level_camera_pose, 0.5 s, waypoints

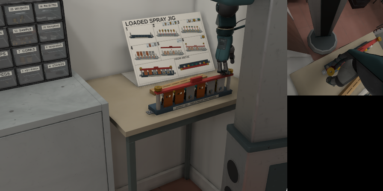R 331 428 1190, 39 80 46, -52 60 -61, 38, tips 15 20 125, 24 73 125, 6 74 126. Base. Camera 551, -1 42 91, 100 2 0
R583607547539580546448560439038t500500500i500500500m500500500 B500500500

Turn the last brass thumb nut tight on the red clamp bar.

R584607550510580559486560421038i500499500
